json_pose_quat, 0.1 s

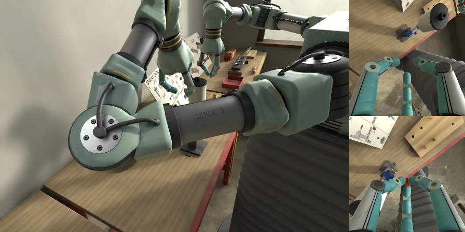R 464 -70 305, 0 0 -100, -82 -57 0, 9, tips 0 -12 145, 11 6 145, -11 6 145. L 359 229 384, 10 -37 -92, 22 -90 38, 34, tips 0 25 147, 22 -13 147, -21 -12 146. Base. Camera 4 616 644, 59 -57 -57, -72 -69 -6
{"right": {"position": [0.464, -0.070, 0.305], "rotation": [0.001, -0.887, 0.462, -0.002], "gripper": 0.009, "thumb": [0.000, -0.012, 0.145], "index": [0.011, 0.006, 0.145], "middle": [-0.011, 0.006, 0.145]}, "left": {"position": [0.359, 0.229, 0.384], "rotation": [0.193, 0.973, 0.119, 0.027], "gripper": 0.034, "thumb": [0.000, 0.025, 0.147], "index": [0.022, -0.013, 0.147], "middle": [-0.021, -0.012, 0.146]}, "base": [0.000, 0.000, 0.000]}

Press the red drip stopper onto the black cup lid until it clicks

{"right": {"position": [0.448, 0.013, 0.361], "rotation": [0.000, -0.910, 0.415, -0.001], "gripper": 0.000, "thumb": [0.000, 0.001, 0.138], "index": [-0.006, -0.004, 0.134], "middle": [0.005, -0.003, 0.135]}, "left": {"index": [0.022, -0.012, 0.147], "middle": [-0.022, -0.012, 0.146]}}
